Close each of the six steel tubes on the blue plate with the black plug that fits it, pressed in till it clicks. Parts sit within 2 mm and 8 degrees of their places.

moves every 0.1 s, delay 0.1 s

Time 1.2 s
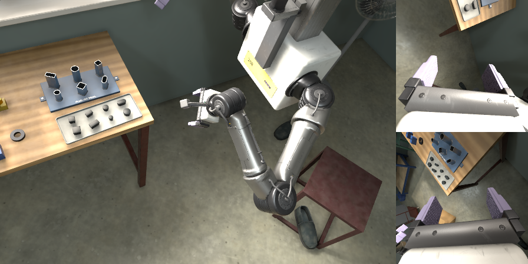C558 R500717527449579466507543590094e569691609 L538720403459583539507461592094e602726333

hold
B500500503
B500500511
B500500522
B500500534
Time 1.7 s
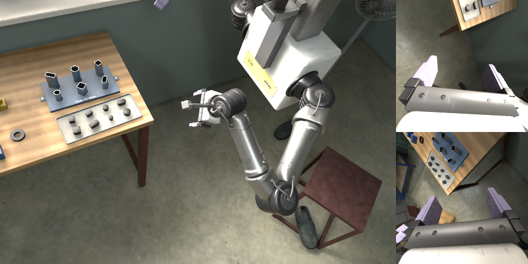C558 R498717524449579465505543590094e568691608 L540720401459583538505461592094e604726332

B500500544
B500500554
B500500562
B500500570
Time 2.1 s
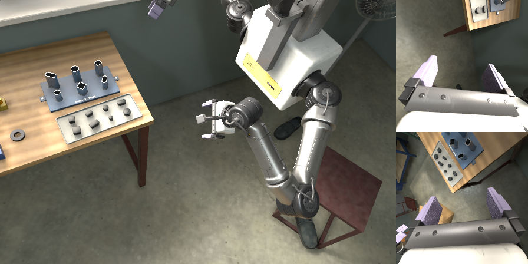C558 R492717507455579459493543590094e552691601 L550720391454583532493461592094e621726331

B500500576
B500500580
B500500582
B500500583
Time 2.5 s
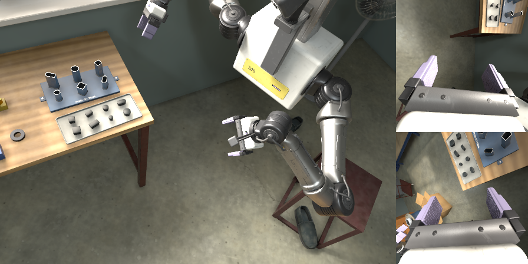C558 R488717477465579450473543586094e525691583 L569720376448583521473461588094e651726334

B500500582
B500500580
B500500576
B500500571
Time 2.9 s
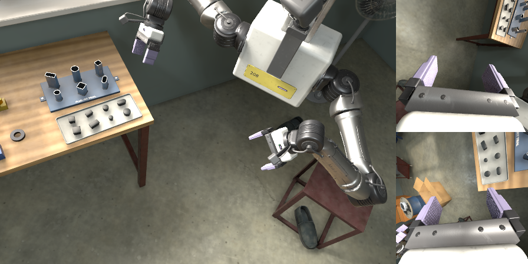C558 R491717442479579443452543576094e498691550 L596720366444583507451461578094e689726348

B500500563
B500500555
B500500545
B500500535
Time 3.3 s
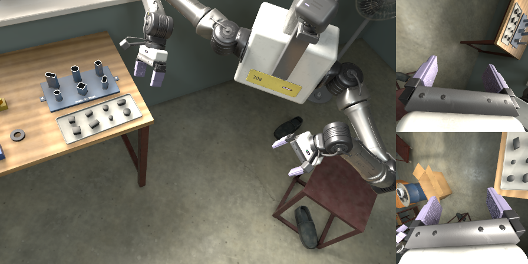C558 R498717421489579440440543567094e486691528 L614720363444583497439461569094e709726360

B500500524
B500500512
hold
hold
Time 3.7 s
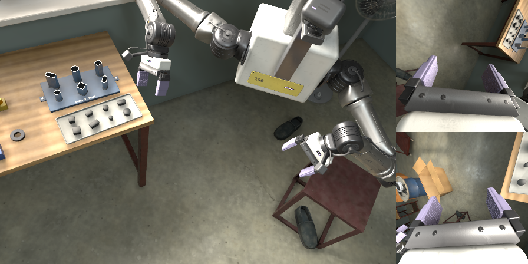C558 R500717415492579439437543565094e484691522 L619720363444583495436461566094e714726364

hold
hold
R499501500500500500495
R490508500501502502500
R480517499501504505486
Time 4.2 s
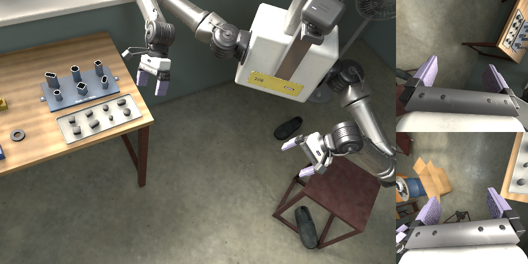C558 R499717416491579439437543565094e484691522 L618720363444583495436461566094e713726364

R468527498502507507500
R460534498503508509485
R456538498503509510500
R455539499503510511493e494502490
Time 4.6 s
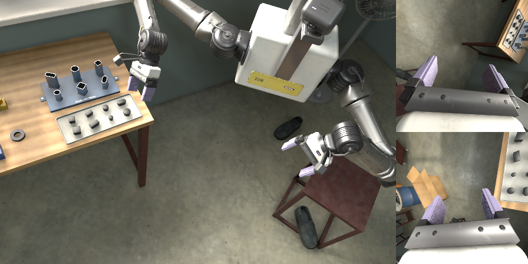C558 R485729415477579444439534572071e484689521 L618720363444583495436461566094e713726364

R455539499503510511500e491508487
R455538498503509510494
R454538498503509510500
R454539499503510511495
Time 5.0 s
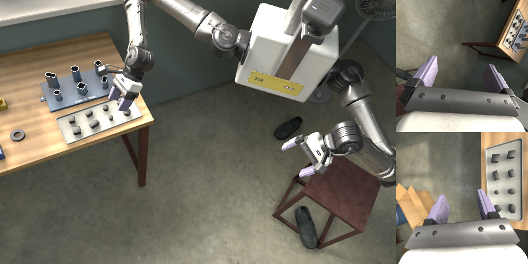C558 R467745414459577451446522581058e480692515 L618720363444583495436461566094e713725364

R455538499503510511500
R455538498503509510496
R454539498503509510500
R455538498503509510500
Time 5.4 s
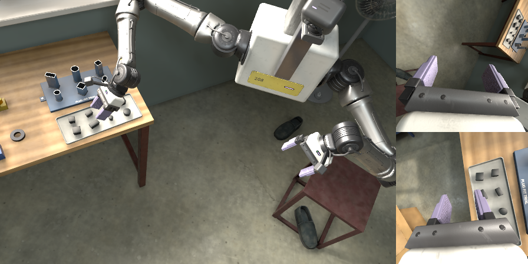C558 R448761413442571461454511588049e475697506 L618720363444583495436461566094e713725364

R458536499503509510500
R462533499503508509500
R470526499502506507500
R479518499501505505500
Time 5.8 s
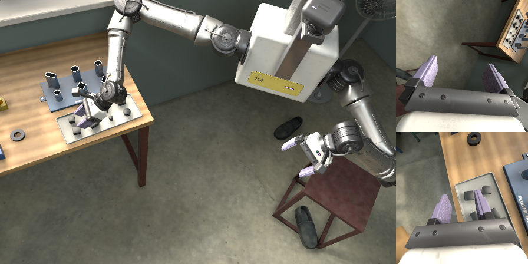C558 R433774413430565470463503593049e472703497 L618720363444583495436461566094e713725364

R489508499
hold
hold
hold
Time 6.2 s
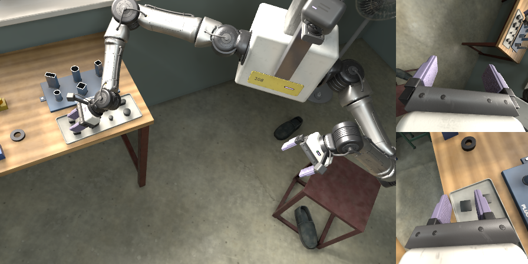C558 R427779413426562474467500594049e471707493 L618720363444583495436461566094e713725364

R499511501500500500495
R498522501
R498525501
R499519500
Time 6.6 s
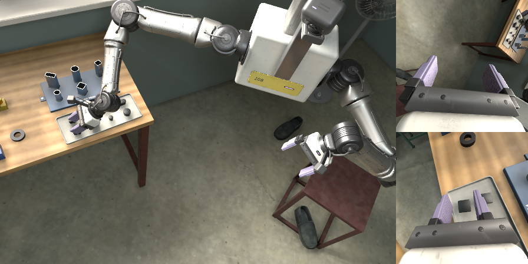C558 R426784413426562474467500594044e471708492 L618720363444583495436461566094e713725364

R500511500
hold
R500500500
R500500500500500500460
R500500500500500500460
R500500500500500500460
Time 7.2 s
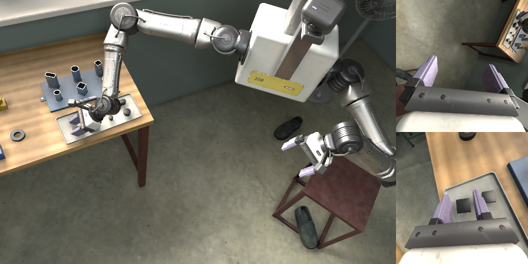C558 R426788413426562474467500594044e471710490 L618720363444583495436461566094e713725364

hold
R500500500500500500463
hold
hold
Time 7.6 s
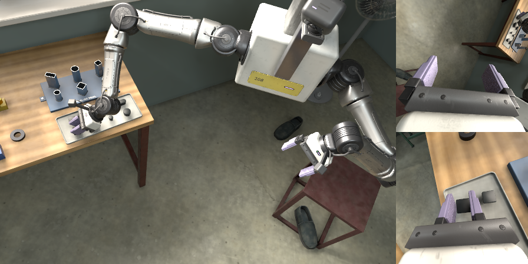C558 R426788413426562474467500594028e471710490 L618720363444583495436461566094e713725364

hold
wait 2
R500489506500503500500
R500479514500506500500
R500470528500511500500
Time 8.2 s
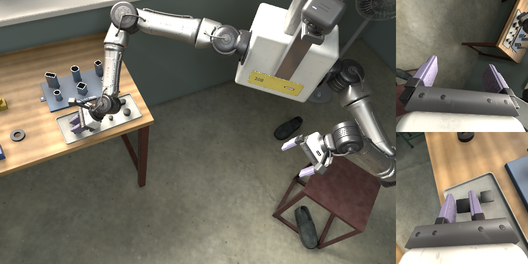C558 R427785414425562476469500595028e471710490 L619720363444583495436461566094e713725364

R500470539501515500500e506482528
R501476548501518500500
R502485552500519500500
R502491555500519500500
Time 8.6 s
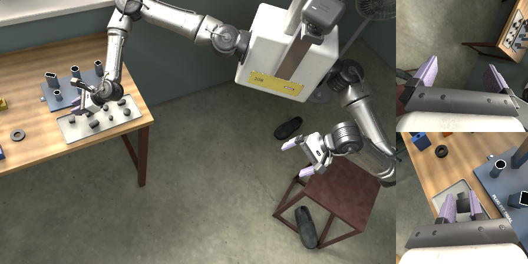C558 R427774434422562495494500600028e474700503 L618720363444583495436461566094e713726364

R502495555500519500500
R502497553500519500500
R503498548500517500500
R502498537501513500500
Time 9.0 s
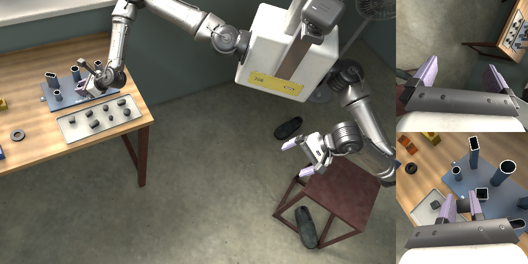C558 R428772453423562513517500598028e477695510 L618720363444583495436461566094e713726364

R501499525501509500500
R500499512500505500500
hold
hold
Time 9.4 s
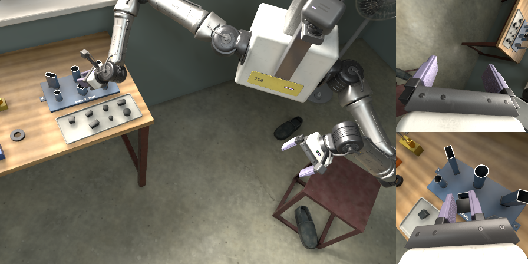C558 R428772463425562522528500596028e479692513 L618720363444583495436461566094e713726364

hold
R494501502e500504501
R487502503
R486503504
R489504503
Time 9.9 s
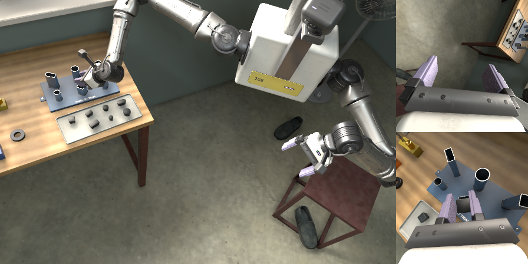C558 R424773464425562522528500596028e479693513 L618720363444583495436461566094e713725364

R495506502
R499507500
R500508500
R500509500
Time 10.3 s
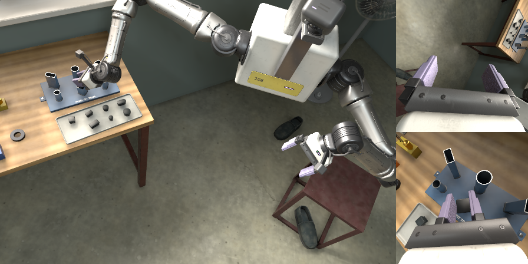C558 R423775464425562522528500596028e478694512 L618720363444583495436461566094e713725364

R500509500
R500508499500499500500
R500505499
hold
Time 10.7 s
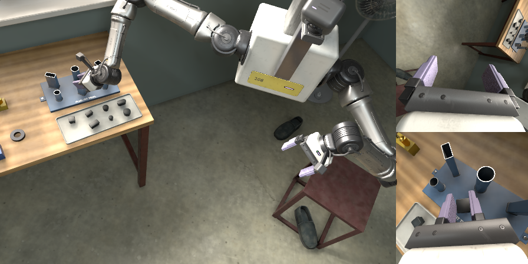C558 R423778464425562522528500596028e478695511 L618720363444583495436461566094e713725364

hold
R501505498499499499500
R501509497499499498500
R502513495499499497500
R502515494499498497500
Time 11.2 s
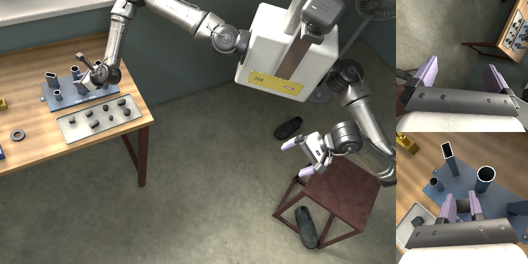C558 R423778464425563521527500596028e478694511 L618720363444583495436461566094e713725364

R502516494
R502515495
R502510497499499499500
R501504498499500501500
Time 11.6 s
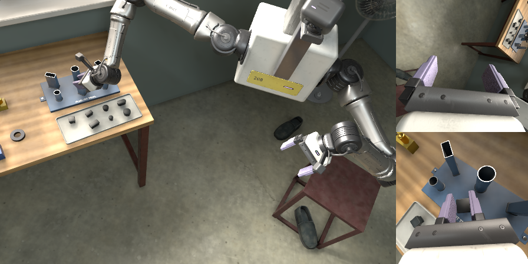C558 R423779464425563521527500596028e478694511 L618721363444583495436461566094e713726364

R501501499500501501500
R500498499500501501500
R500498499
hold
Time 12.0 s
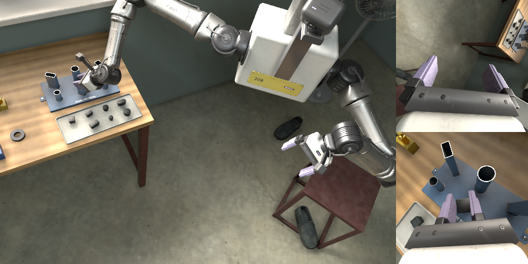C558 R423779464425563521527500596028e478694511 L619720363444583495436461566094e713726364

hold
hold
R500497499500501501512
hold
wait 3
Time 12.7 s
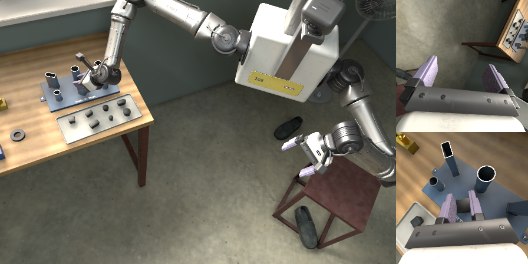C558 R423778464425562521527500596031e478694511 L619720363444583495436461566094e713725364

R501501501
R502496500
R502486499
R510484492500497500500e505497510
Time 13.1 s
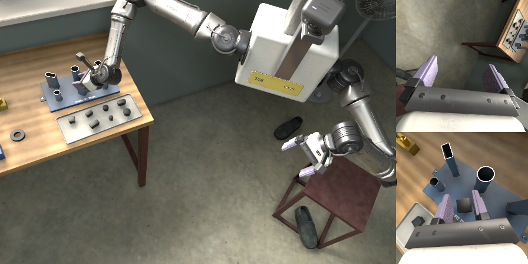C558 R423777464425562522528500596040e478694511 L619720363444583495436461566094e713725364

R523492483500494500500
R535503475500491500503
R540509471500490500500
R540510471500490500500
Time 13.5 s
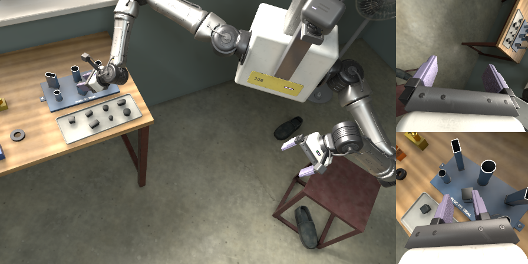C558 R434774456423562515519500598040e478694511 L619720363444583495436461566094e713726364

R536509474500492499500
R529507478500493499500
R521506484500495500500
R512503491500497500500
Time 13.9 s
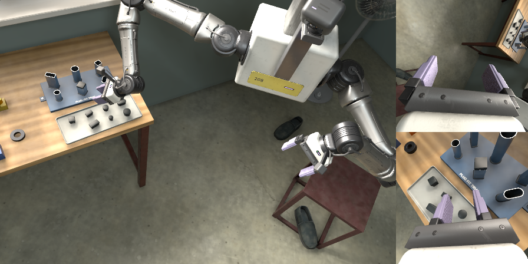C558 R447777446422563506507500600043e475698506 L618720363444583495436461566094e713726364

R506502497
R501500500
hold
hold
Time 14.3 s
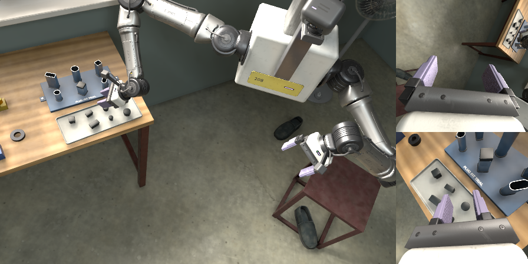C558 R450778445422563504506500600043e475698505 L618720363444583495436461566094e713726364

R500507500500500500497
R499514501500500500496
R500520501
R500520500
R500517500
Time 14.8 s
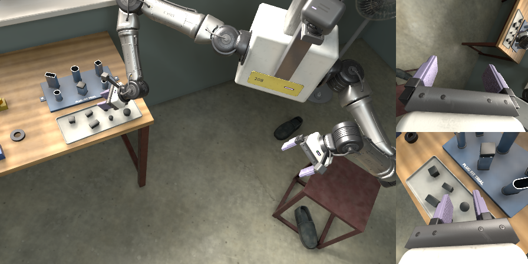C558 R450783445422563505506500600043e474700503 L618720363444583495436461566094e713726364

R500511500
R500506500
hold
hold
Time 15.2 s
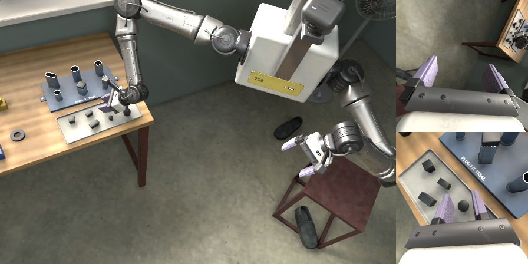C558 R450788445422563504506500600039e473703500 L618720363444583495436461566094e713726364

R500500500500500500461
hold
hold
hold
hold
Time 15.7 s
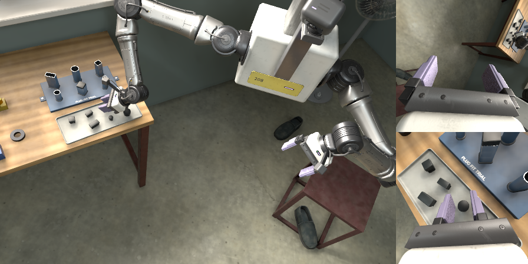C558 R450788445422563504506500600025e473703500 L618720363444583495436461566094e713726364

hold
hold
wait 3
R495490501500499500500
R489480502500497500500
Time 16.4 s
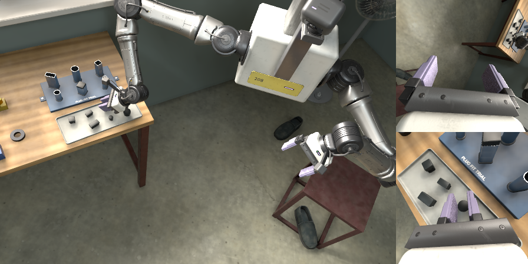C558 R450788445422563504506500600023e473703500 L618720363444583495436461566094e713726364

R477472504500495500500e509482523
R467471506500492500500e512481527
R458475507500490500500
R453482508500489500500
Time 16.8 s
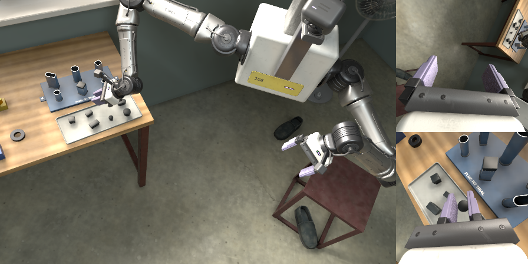C558 R439777446422563498497500600023e478694511 L618720363444583495436461566094e713726364

R449489508500489500500
R449493508499489500500
R452496508499489500500
R456497508500490500500e500501500
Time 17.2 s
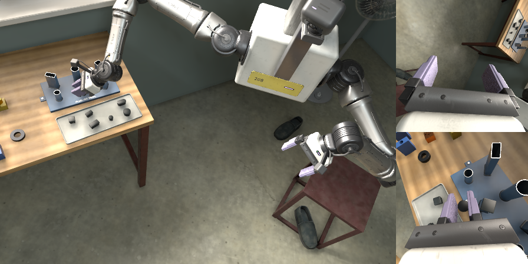C558 R418773450424563485481500598023e479691513 L618720363444583495436461566094e713726364

R467498506500492501500
R478499503500495501500
R490500501
hold
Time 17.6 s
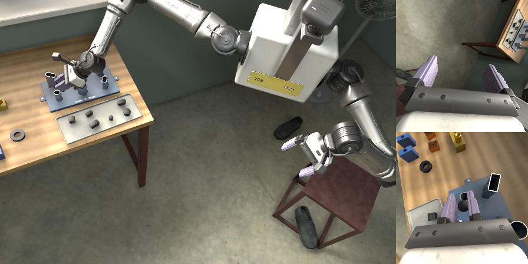C558 R406772452425562478472500596023e479692512 L618720363444583495436461566094e713726364

hold
hold
R494501498
R488502496
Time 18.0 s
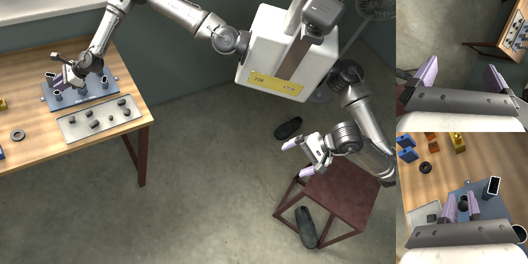C558 R405772452425562478472500596023e479692512 L619720363444583495436461566094e713726364

R487503496
R491504497
R496506499
R499507500
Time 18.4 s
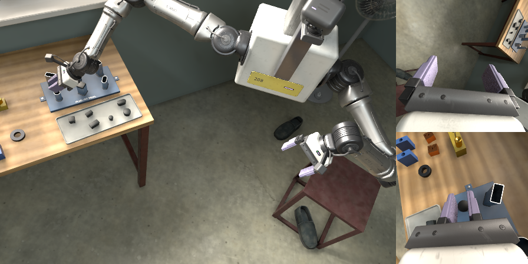C558 R401774450425562478472500596023e477694509 L618720363444583495436461566094e713726364

R499508500
R500508500
R500509500500499499500
R500510499
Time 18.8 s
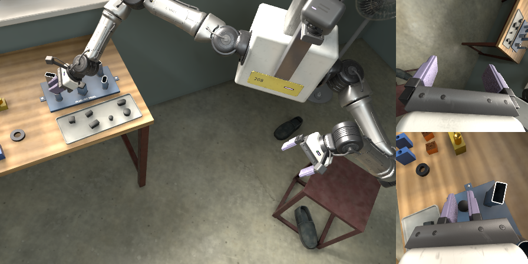C558 R400777450425563478471500596022e476696508 L618720363444583495436461566094e713726364

hold
hold
hold
R501506498
R502510496500499499500
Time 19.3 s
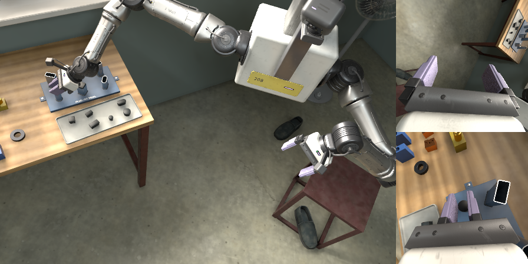C558 R400778450426563477471500596022e476696507 L618720363444583495436461566094e713726364

R502513495500499498500
R503515494
R503515494500499498500
R503514494
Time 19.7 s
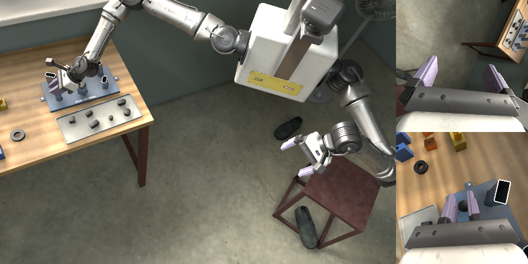C558 R401779450426563477471500596022e476696507 L618720363444583495436461566094e713726364

R502510496499499499500
R501505498499500500500
R500501499500501500500
R500498499
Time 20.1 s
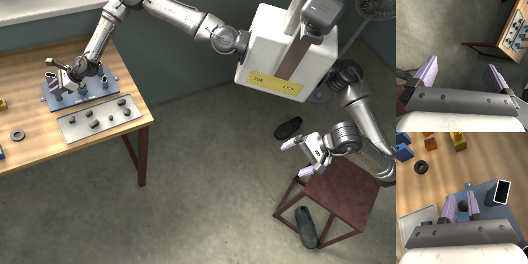C558 R400779450426563477471500596023e476696507 L618720363444583495436461566094e713726364

hold
hold
hold
R500498499499500501512
